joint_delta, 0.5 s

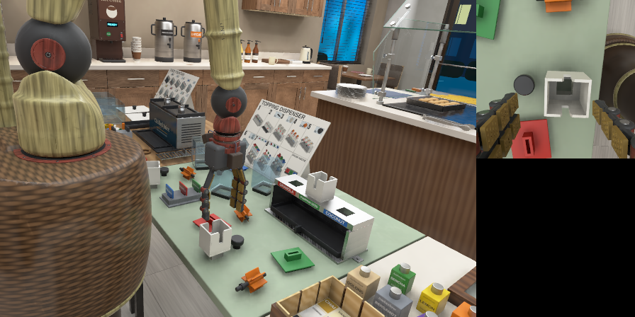R joints 28 8 47 115 0 9 67, 341 -164 897, 0 0 -100, -100 8 0, 86. Torso joints 332. Base. Camera -195 -728 1337, 67 65 -36, 72 -69 8

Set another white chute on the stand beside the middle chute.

R506501510513491479546501 B500500500
